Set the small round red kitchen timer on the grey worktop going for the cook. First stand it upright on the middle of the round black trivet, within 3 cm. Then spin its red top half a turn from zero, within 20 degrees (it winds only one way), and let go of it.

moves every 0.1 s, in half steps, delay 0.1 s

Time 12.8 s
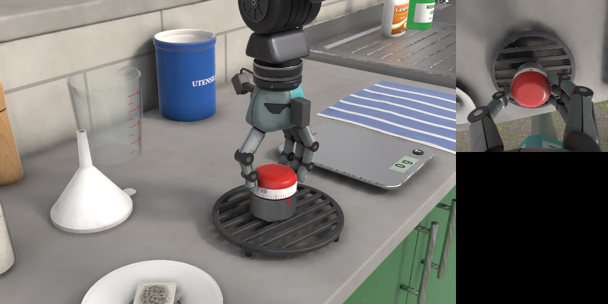C526 R511580404500600500581500559059t500461621i519529623m500535623r481529623

R500482500t500498500i500503500m500503500r500503500
R500464502t500494500i500509500m500506500r500509500
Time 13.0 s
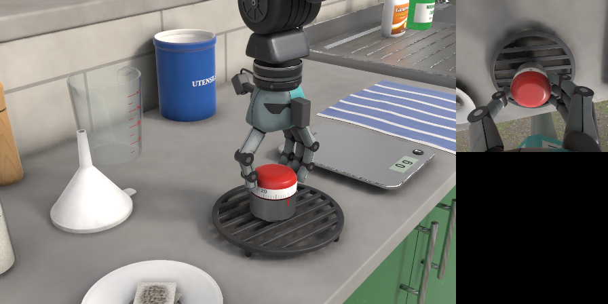C526 R511580404500600500581500559060t500461621i519530623m500535623r481530623

R500442502t500491500i500515500m500509500r500515500
R500426500t500490500i500515500m500511500r500515500
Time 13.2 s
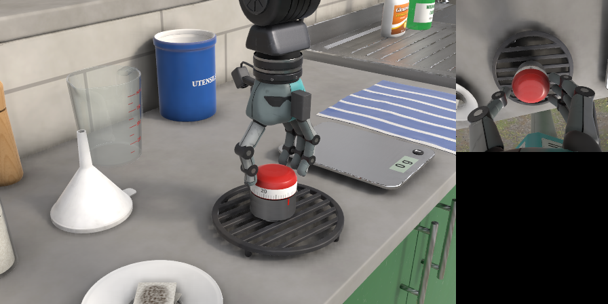C526 R511576404500600500581500559064t500459621i519532623m500538623r481532623

R500420500t500489500i500513500m500511500r500514500
R500424500t500488500i500512500m500512500r500512500
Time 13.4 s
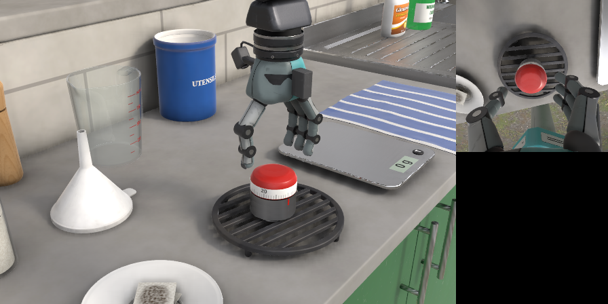C526 R511571404500600500581500559072t500455621i519540623m500542623r481540623

R500440500t500490501i500512500m500512500r500511500
R500458500t500490501i500512500m500508501r500510500
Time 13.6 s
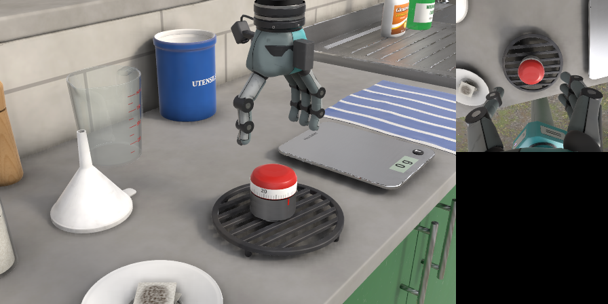C526 R511561404500600500581500559089t500447622i519549623m500551623r481550623

R500478500i500507501m500508500r500508501
Rt500495500i500505500r500506500
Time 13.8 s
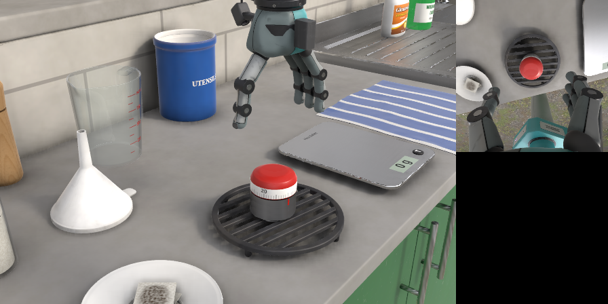C526 R511557404500600500581500559100t500443622i519556623m500557623r481555623

hold
hold
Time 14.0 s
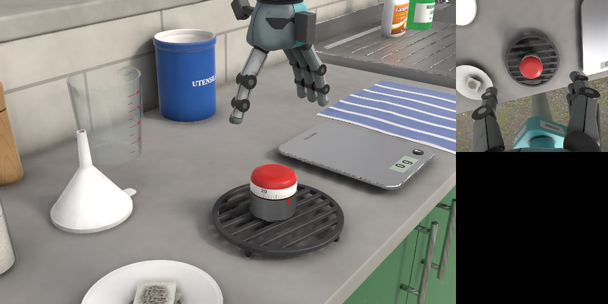C526 R511555404500600500581500559106t500438622i519561623m500562623r481562623

hold
hold
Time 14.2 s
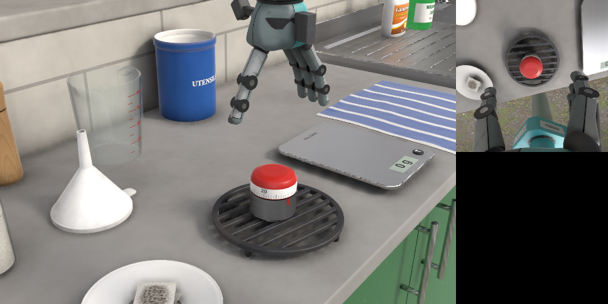C526 R511555404500600500581500559106t500436622i519562623m500563623r481562623

hold
hold
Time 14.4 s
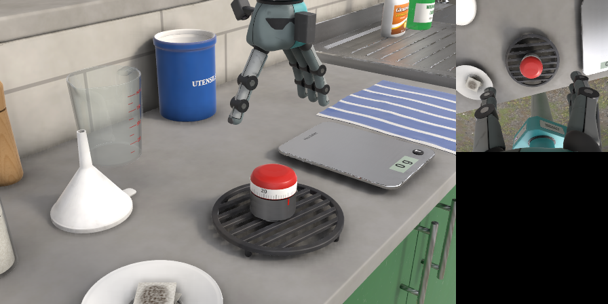C526 R511555404500600500581500559106t500436622i519562623m500563623r481562623

hold
hold
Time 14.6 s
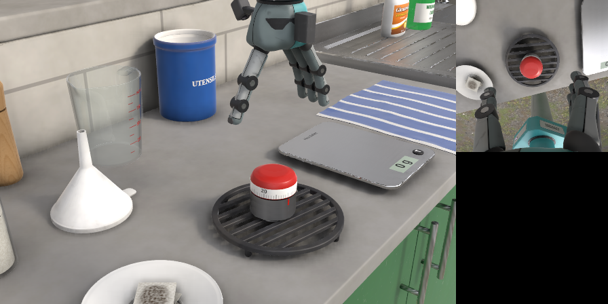C526 R511555404500600500581500559106t500436622i519562623m500563623r481562623

hold
hold
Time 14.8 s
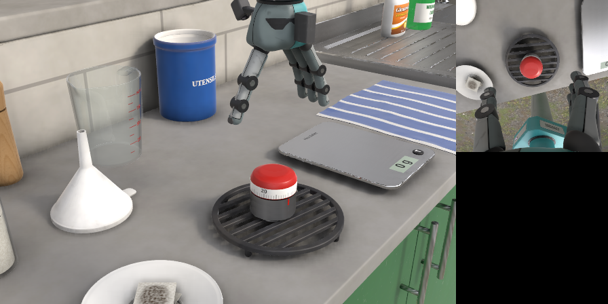C526 R511555404500600500581500559106t500436622i519562623m500563623r481562623

done
